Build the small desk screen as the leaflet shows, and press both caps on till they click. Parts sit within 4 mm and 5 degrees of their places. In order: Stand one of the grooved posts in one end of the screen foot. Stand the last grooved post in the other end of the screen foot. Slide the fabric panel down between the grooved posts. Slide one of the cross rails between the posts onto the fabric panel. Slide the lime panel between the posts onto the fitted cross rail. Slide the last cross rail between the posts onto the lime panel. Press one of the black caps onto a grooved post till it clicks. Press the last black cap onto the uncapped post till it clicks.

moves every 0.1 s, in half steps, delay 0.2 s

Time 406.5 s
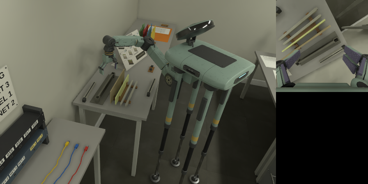C536 R464733629500600500426500433120e535695681

R553528529488516503460
R573538538480522504460
R588544544479528503460
R595548548477530503460
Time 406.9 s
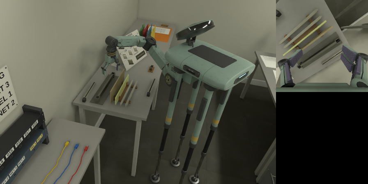C536 R472738633498600494421495439102e546699692

R595548548476528500460
R597548548474530499466
R593546547475528497500
R593548547475528497500
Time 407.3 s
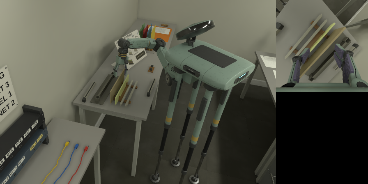C536 R491747643493597479410485459066e572711706

R594550549474528495500
R596550550474528495500e642578497
R597548548475526493500e640572482
R595546548475526493500e634570467
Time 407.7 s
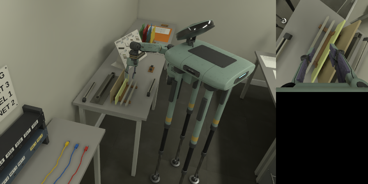C536 R510757653489592463404481481046e601728709

R595548548474526490500e628574455
R594548549472524489500e617568446
R592548549475524488500
R594548549475524488500
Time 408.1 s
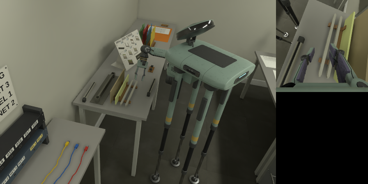C536 R530767663485584449401484503046e628743701

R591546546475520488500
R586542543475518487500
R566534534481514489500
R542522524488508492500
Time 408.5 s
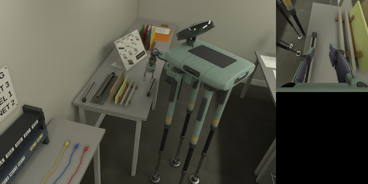C536 R548776672481575436403493521046e646754687

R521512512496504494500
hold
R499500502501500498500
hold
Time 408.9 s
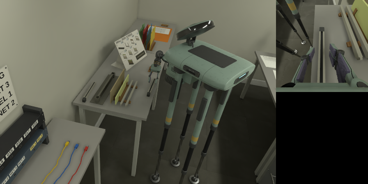C536 R556780676480571432404500528046e650755683

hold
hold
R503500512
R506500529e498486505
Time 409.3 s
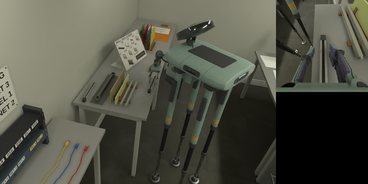C536 R556780677481571432404500528046e649755683

R510500551e499458513
R512498565e491452520
R511498558e487468518
R507500543500498500500e492472514
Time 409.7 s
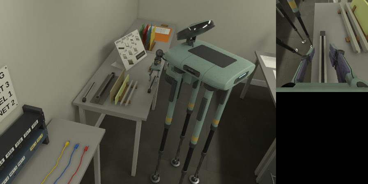C536 R558780687481571432404500528046e649749686

R503500521e497478507
hold
hold
hold
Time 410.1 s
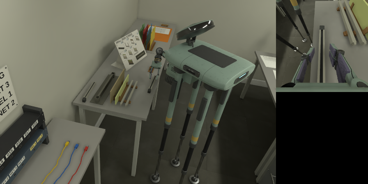C536 R558780692481571432404500527046e647745688

R501510498
R499522497
R500536496500502500500
R500544496
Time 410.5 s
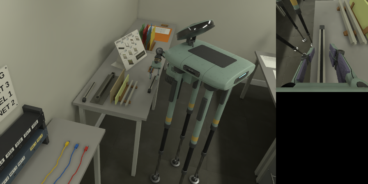C536 R558782691481571432404500527046e648746687

R502538496
R500528500
R500516500
R500506500
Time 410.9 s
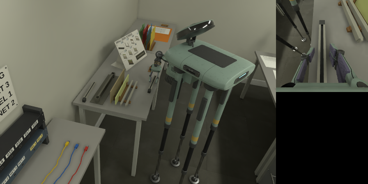C536 R559789690481570432404500528046e648750686

hold
R500498500502500501467
R500500500
hold
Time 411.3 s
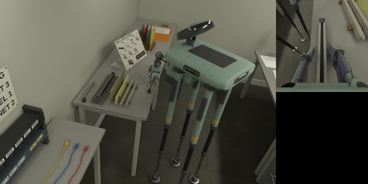C536 R559790690480571432404500528046e648751686

hold
hold
hold
hold
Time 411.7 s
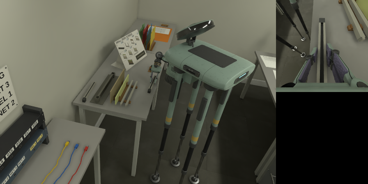C536 R559790690480571432404500528024e648751686

hold
hold
hold
R500484500
R500466500
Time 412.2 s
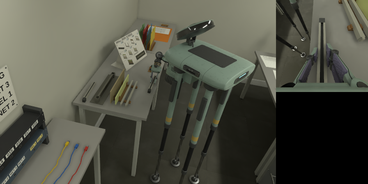C536 R559790690480571432404500528024e648751686

R500434500
R500408500e500452509
R500390500498500499500e499436511
R498384499498502499500
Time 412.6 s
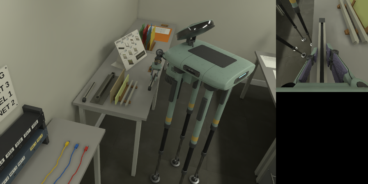C536 R559775691480571433404500528024e648745687

R487386494496506494500
R477386487494512489500
R464400477493520481500e479416512
R455418473491524476500e478420510
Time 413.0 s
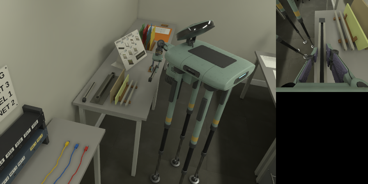C536 R556755689481571432405504532024e646730689

R451440469490526474500e471428511
R450456470490528474500e473436507
R450468470492528474500e474440504
R448476470492528474500e470444504
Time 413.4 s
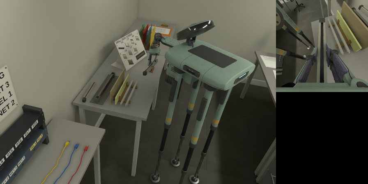C536 R547742683481571432415523547024e641715691

R447484467492528474500e468448503
R448488470490530474500e467456505
R451492469490530474500e466478513
R451494469492528474500e466492517
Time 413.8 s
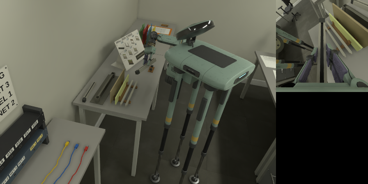C536 R536738677481571432432541561024e634704692

R451496469492528474500e461502522
R450496470492528474500e460498519
R448496470492528474500e457502522
R449496468492528474500e454496519
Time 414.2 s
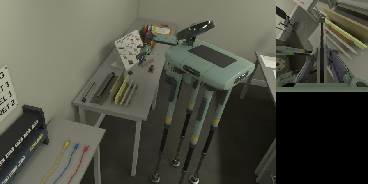C536 R526737670481571432455555570024e626702696

R449494468490528474500e456500519
R451496469491528472500e455498517
R450496470493528473500e452502518
R448496470493528473500e454498514
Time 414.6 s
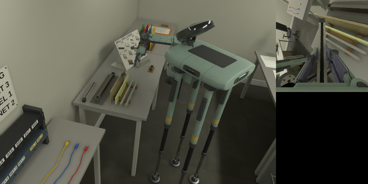C536 R515736663482570431481566573024e616702700

R449494468492528474500e451502515
R449496468492528474500e451496511
R448496470492530474500e450504513
R450496470491530472500e448500509
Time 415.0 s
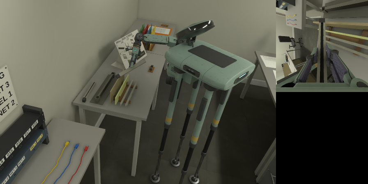C536 R505735657482571432508570571024e606701703

R449494468490528474500e446502508
R449494468492528474500e445500506
R451496469492528474500e445506506
R450496470493528473500e448500503
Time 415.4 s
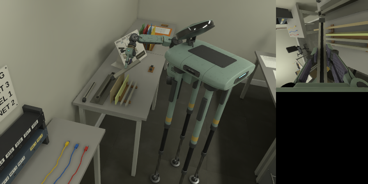C536 R494735650482570431536570562024e594701704

R449496468491528472500e442506502
R449496468493528473500e444500498
R451496469492528474500e445508499
R450494470492528474500e447500496
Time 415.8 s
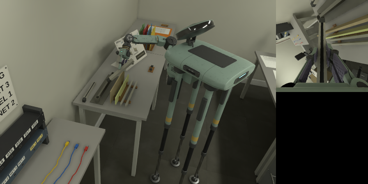C536 R484734644483570431561563549024e582702704

R449494468492528474500e447496491
R448496470493528473500e445500490
R449496468493530473500e447496487
R450496470492528474500e447500487
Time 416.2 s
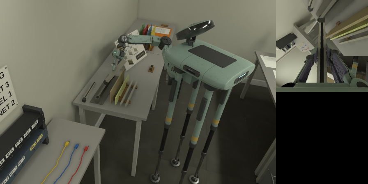C536 R473733637483570431580551532024e571702703

R451494469492528474500e448500485
R451496469493528473500e447498482
R451496469493528473500e447504482
R449496468493528473500e444504479
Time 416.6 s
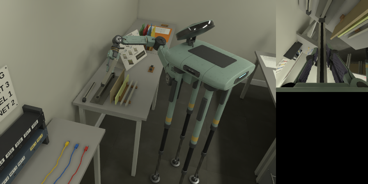C536 R463732631483570431593535513024e559701699

R449496468492528474500
R449496468492528474500e453496474
R452504469494528475500e451508478
R453516472494526475500
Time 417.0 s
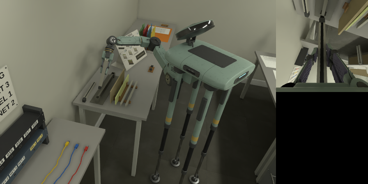C536 R451732623483570431599514490024e548701694

R462534478494522480500
R473548483495516487500
R486550492498508495500
R496540498
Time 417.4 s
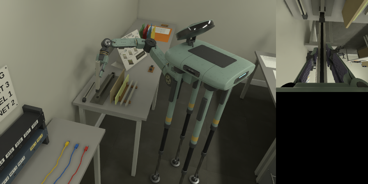C536 R445738619483570431597501477024e540704690

R502522501500500500500
hold
hold
hold
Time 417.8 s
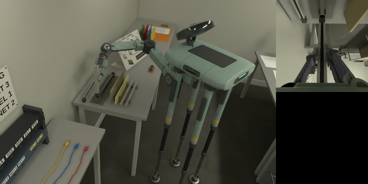C536 R444744619483570431597500476024e540706691

hold
R498506499
R499514497
R499520497
R500522500
R500524500
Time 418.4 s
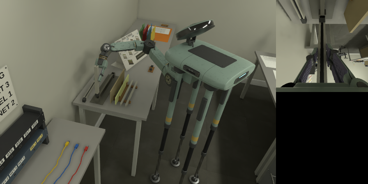C536 R444746618483570431597500476024e540707691

R502528501
R500532500
R500534500
R500530500
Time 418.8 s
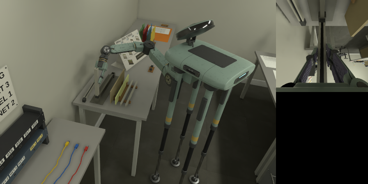C536 R444751618483570431597500476024e540710692

R500524500
R502514501
hold
hold
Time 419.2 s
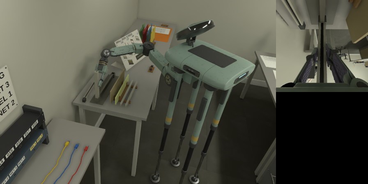C536 R444757618483570431597500476024e539712693

hold
R500500500501500498522
hold
hold
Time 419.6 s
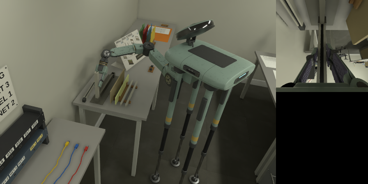C536 R444757618483570431597500476025e539712693

hold
hold
hold
R500496504
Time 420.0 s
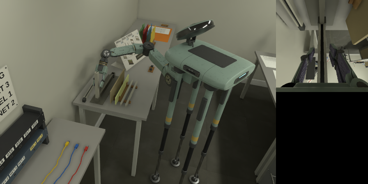C536 R444757618483570431597499476046e539712692

R503488512
R505472527
R509456544
R499468555504500500500
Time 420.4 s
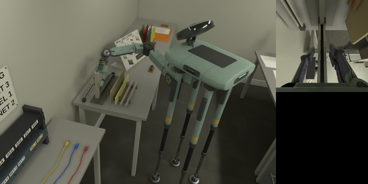C536 R445755621483570431597500476046e540711693

R476506557512498499500
R455546545517496497500
R443572533518496495500
R441580524518496495500
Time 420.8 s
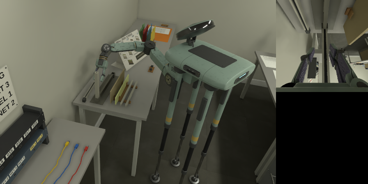C536 R439756632485576437597500478046e538710691

R442582522520496496500
R442582522519496498500
R444576521519498498500
R458562516514498498500
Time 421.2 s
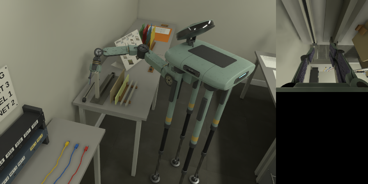C536 R428773637490583446598500481046e525716682

R469542510510498498500
R484524506507500499500
R493510501
hold
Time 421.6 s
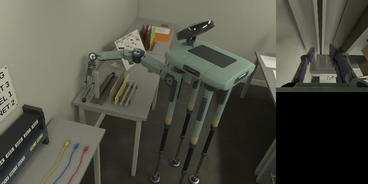C536 R422780639492587451598499482046e517721674

hold
R497510501499500502500
R497520501
R498536499
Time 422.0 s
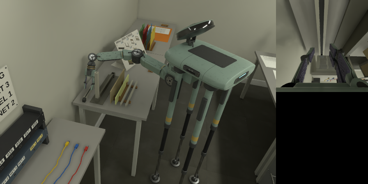C536 R422781639491587451598500481046e517721674

R498544499
R498540499499500502500
R500528500
R500514500
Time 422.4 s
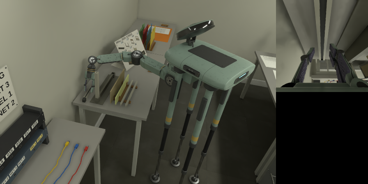C536 R421789639491587451598500482046e517726674

R500504500
hold
R500500500500500500467
hold
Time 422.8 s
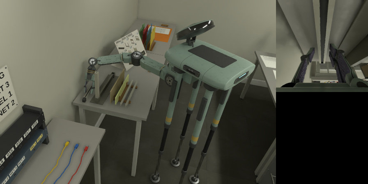C536 R422791639490586451598501482046e517727675

hold
hold
hold
hold
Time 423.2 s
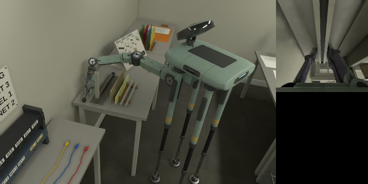C536 R421791639490586451598501482024e517727675

hold
hold
hold
hold
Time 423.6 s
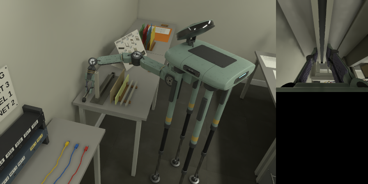C536 R421791639490586451598501482024e517727675

R500484500
R503466503503500499500
R508434512508500497500
R518412524515500496500
R526414538527500495500
R536430552535500492500
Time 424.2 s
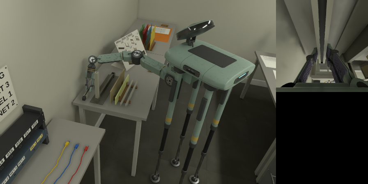C536 R422782640491588454598500481024e518719675

R539450555538502489500
R540460558540502490500
R540468558540500490500
R540470558538500489500e514468498
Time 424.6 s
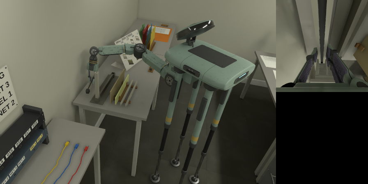C536 R429768651496597477598500480024e523704674

R540470558540502490500e513484506
R540470558540502490500e512492508
R540468558540502490500e512492508
R540468556540502490500e509494509
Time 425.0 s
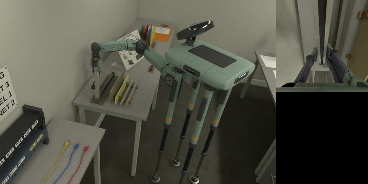C536 R439762664503600508598499479024e526699675

R540468556540500490500e512484503
R540468558540500490500
R540468558540502490500
R540468558540502490500e513478500
